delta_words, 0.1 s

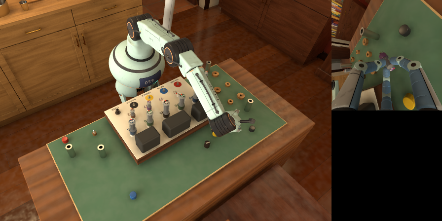R 336 935 733, 42 67 61, -38 74 -55, 13, tips 0 -11 145, 16 8 146, -15 7 146. Base. Camera 999, 2 77 64, 100 -3 0

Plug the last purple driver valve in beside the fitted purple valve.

R up 2 close 13t500506497i483495491m517495491 B500500500
